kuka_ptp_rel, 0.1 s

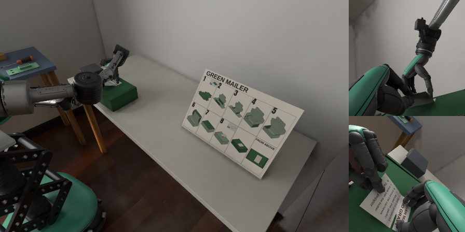R joints 84 34 -74 61 106 -68 -58, 621 -140 895, 2 0 -100, 22 98 1, 37, tips 15 20 124, 21 72 125, 4 72 125, -12 73 122, -28 75 109. L joints 37 8 -70 91 -74 -61 108, 544 -123 917, 89 -27 -37, -42 -14 -90, 0, tips 15 -38 124, 17 -47 124, 6 -45 63, -10 -43 56, -22 -42 51. Torso joints 229. Base. Camera -59 -918 1477, 66 36 -66, 49 -87 1

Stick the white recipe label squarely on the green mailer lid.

R: PTP_REL {A1 0.01, A2 0.06, A3 0.01, A4 0.09, A5 0.00, A6 0.00, A7 0.04}
R: GRIP(36.9)
L: SET_thumb({thumb_x 1.2, thumb_y -0.3, thumb_z -0.2})
L: SET_index({index_x -1.2, index_y -1.4, index_z 0.8})
